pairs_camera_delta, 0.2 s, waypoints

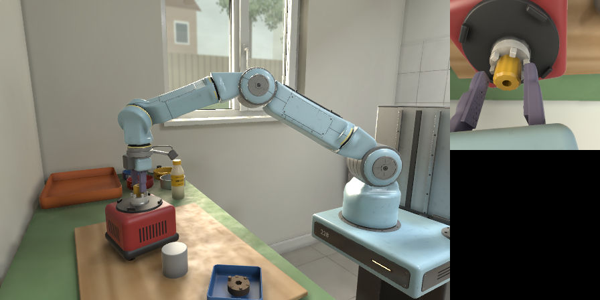R -231 104 765, 0 98 18, 64 13 -76, 43. Base. Camera 1277, -1 -98 -18

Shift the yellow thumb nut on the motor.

position x=+5 y=-1 z=+8 rotation rx=-0.2 ry=-26.4 rz=-4.6 | base forward=+0 left=+0 turn_left=+0.0
